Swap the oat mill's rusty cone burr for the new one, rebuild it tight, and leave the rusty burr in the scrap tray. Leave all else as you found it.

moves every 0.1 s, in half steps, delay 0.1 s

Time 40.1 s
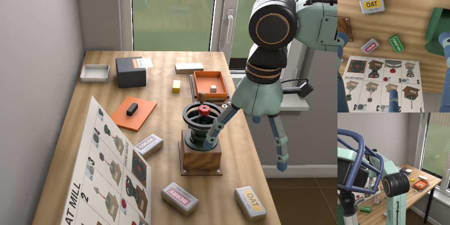C537 R541613389499600501462500407142t500418647i571541647m429541647e625555366

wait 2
B500498501
B501496502
B501494503
B501492503
B501490504
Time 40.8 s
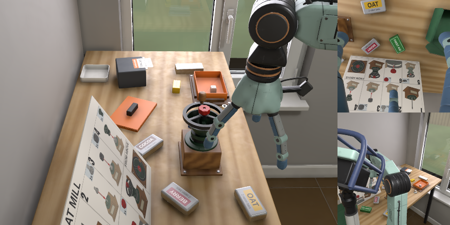C537 R541614391500600501463500407142t500418647i571541647m429541647e625555367

B501488506
B502487507
B502485507
B502483507
B502481509
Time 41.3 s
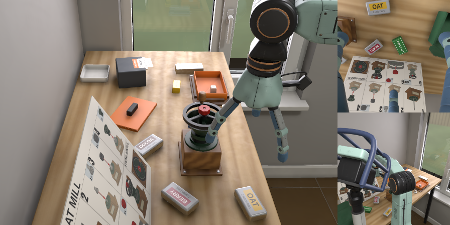C537 R543614396500600501465500406142t500418647i571541647m429541647e627555374

B503480510
B503478510
B503477511
B503475512
B503474512
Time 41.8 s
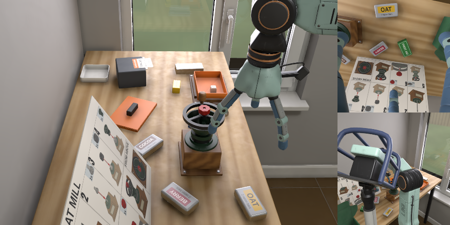C537 R544613404500600501469500405142t500418647i571541647m429541647e629555385

B504472513
B504470514
B504469514
B504468515
B505467515
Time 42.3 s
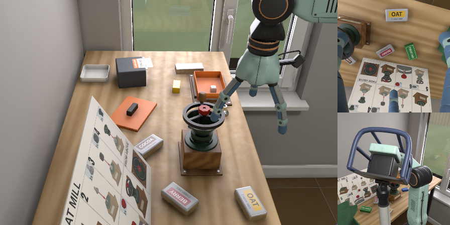C537 R546613416499600501474500404142t500418647i571541647m429541647e632555400

B505466516
B505465516
B505464517
B505464517
B505462518
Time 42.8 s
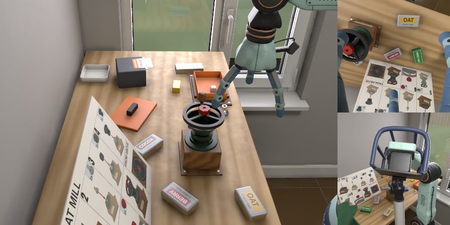C537 R548613430499600501480500402142t500418647i571541647m429541647e634555420

B505462518
B505461518
B505461518
B506460518
B506460519
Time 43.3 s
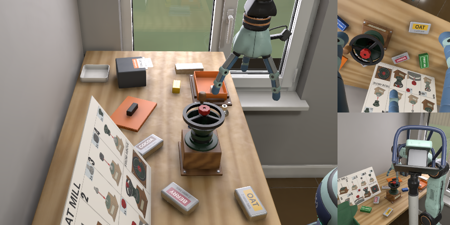C537 R548613445499600500486500401142t500418647i571541647m429541647e635555441

B506460519
B505460519
B505459519
B505460519
B506460519
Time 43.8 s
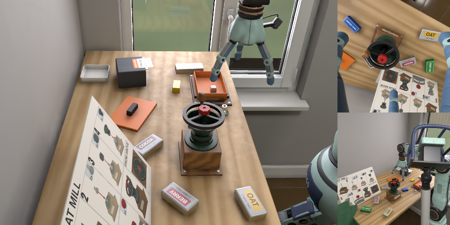C537 R548613461499600501494500400142t500418647i571541647m429541647e635555463

B506461518
B506460518
B505460518
B505461518
B505462518
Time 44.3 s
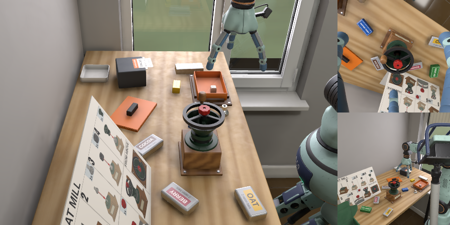C537 R546613477499600500501500400142t500418647i571541647m429541647e633555485

B505463518
B505464517
B505465516
B505465516
B505466516
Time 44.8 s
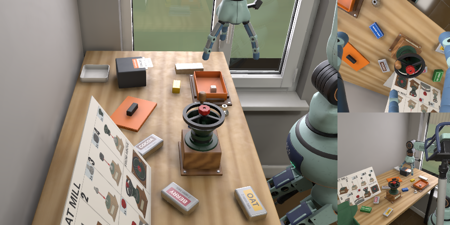C537 R543613492499600500507500400142t500418647i571541647m429541647e629555505

B504468515
B504468515
B504470514
B504471513
B504473513
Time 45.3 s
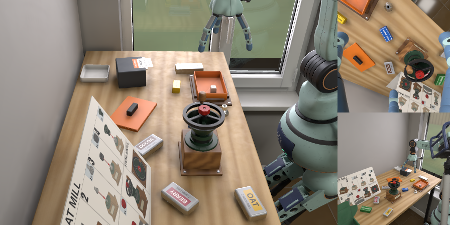C537 R540613504499600500513500401142t500418647i571541647m429541647e625555523

B503474512
B503476512
B503477511
B503479510
B503480509
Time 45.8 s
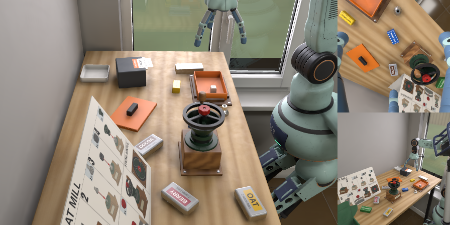C537 R538613513499600500517500401142t500418647i571541647m429541647e621555537

B502482508
B502484507
B502486507
B502488506
B501489505
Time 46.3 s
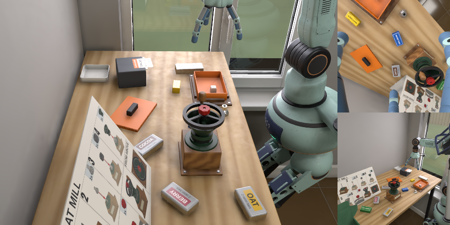C537 R535613520499600500520500402142t500418647i571541647m429541647e618555546

B501491504
B501493503
B500495502
hold
B500499501
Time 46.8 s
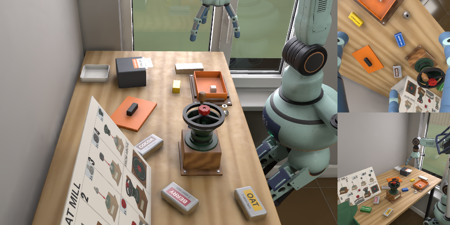C537 R534614522499600500521500402142t500418647i571541647m429541647e617555550

hold
hold
hold
hold
R499500486500508500500t500505500i495497500m505497500
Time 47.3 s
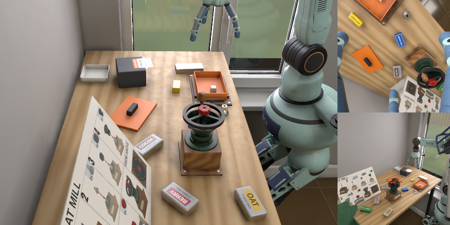C537 R535613522499600500522500402142t500418647i571541647m429541647e617555550

R496500471498518499500t500512500i490494500m510494500
R495502456500528497500i490494500m510494500
R493502450501534498500t500510499i491495499m509495499
R494504445500536500500t500506500i491495500m509495500
R492504444499536502500t500505500i490495500m510495500
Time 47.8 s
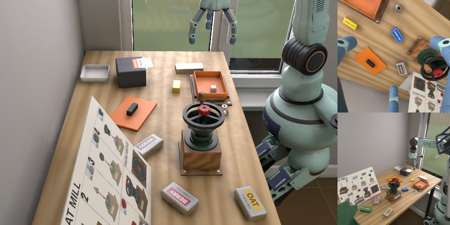C537 R533614512500600501499501400119t500432647i558534647m442534647e612556549

R492506444499536502500t500505500i490494500m510494500
R492506444500536500500t500507500i490494500m510494500
R494508445498536499500t500508500i490494500m510494500
R494510445498536499500t500508500i490494500m510494500
R494510445500536500500t500508500i490494500m510494500
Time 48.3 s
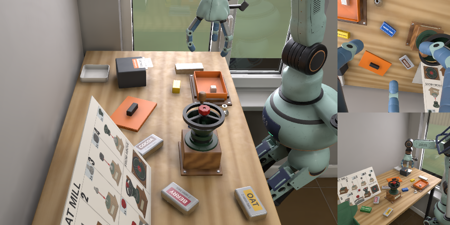C537 R531616497500600500464500407090t500442647i544525647m456525647e604558545

R494512445499534502500t500508500i490494500m510494500
R492512444499536502500t500509500i489494500m511494500
R492512444500536500500t500510500i489494500m511494500
R492516444498536499500t500512500i495497500m505497500
R494518445497536500500t500512500i495497500m505497500
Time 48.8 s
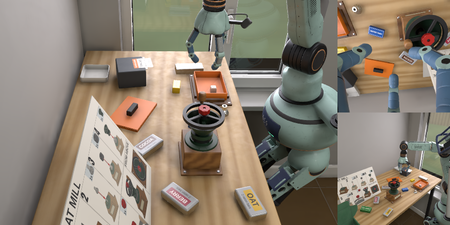C537 R529618483500600501438501422062t500453647i531518647m469518647e597561537

R494518445499536502500t500512500i497498500m503498500
R493518442500536500500t500503499i494496498m506496498
R492520444500536500500t500515495i479488491m521488491
R492520447500534500500t500504499i495497498m505497498
R495516456499528502500t500514496i486492494m514492494
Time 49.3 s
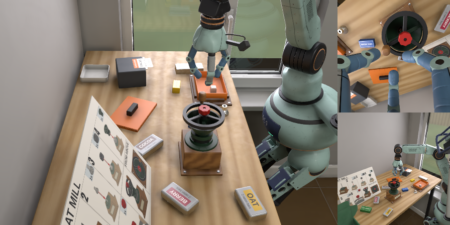C537 R527624466500600501413501451028t500472644i516509643m484509643e590566527

R497514466499522502500t500497503i511507505m489507505
R498508483498512499500i510506504m490506504
Rt500494503
R500500500
hold
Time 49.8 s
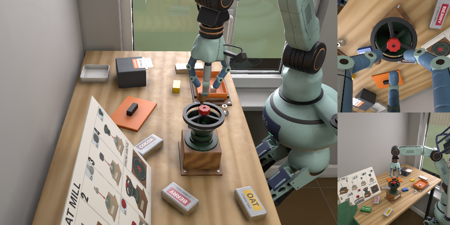C537 R526626460501600500407501463040t500471647i524514646m476514646e587569522

R500502500500502500500
R500506500500508500500
R500514500500518503500
R502520501500526503500
R502526501500532500500
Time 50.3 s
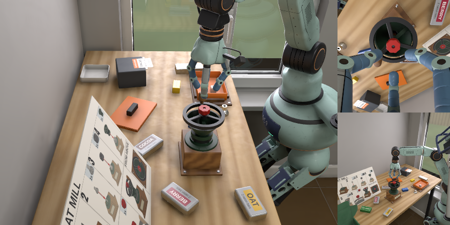C537 R526629460500600500404500472041t500471647i525514647m475514647e587568522

R500528503500536500500
R500532503500536500500
R502542501500528500500
R500550500500518500500
R500546500500510500500
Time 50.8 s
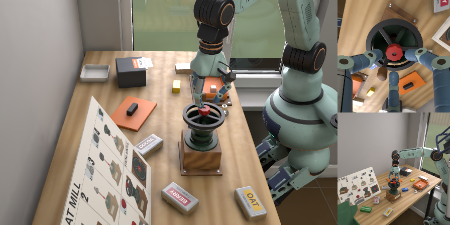C537 R527638460500600500400500501041t500471647i525514647m475514647e587568523

R500534500
R500518500
hold
hold
Rt500505500i496498500m504498500
hold
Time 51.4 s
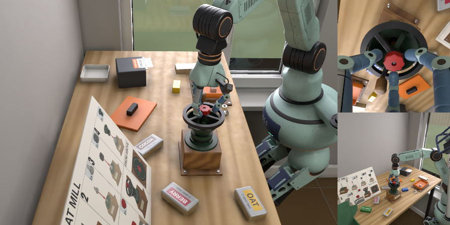C537 R527644460500600500400500504041t500471647i525514647m475514647e586569522

Rt500505500i496497500m504497500
Rt500505500i496497500m504497500
Rt500505500i496497500m504497500
Rt500501500i499500500m504498500
Rm505498500
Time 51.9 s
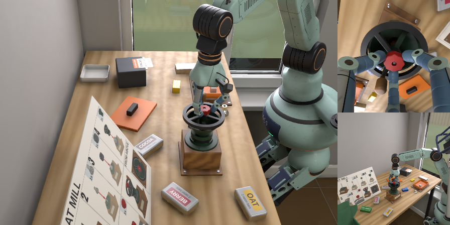C537 R527644460500600500400500504030t500477647i521512647m480511647e586569522

Rt500508497i491495496m508496496
Rt500515494i483490492m514492492
Ri483490492m515492492
Rt500514494
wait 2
R500500500500456500500
R500500500500410500500
R500500500500394500500i486488492
